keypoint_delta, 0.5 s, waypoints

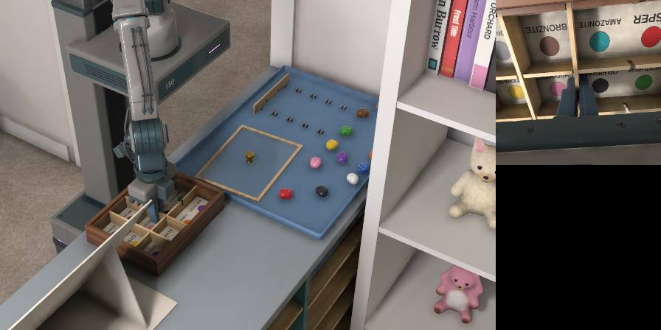R -201 1263 1295, 1 100 -1, 54 0 84, 3. Base. Camera 1291, 0 65 76, 100 0 0

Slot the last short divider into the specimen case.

R500494500492501487508501512
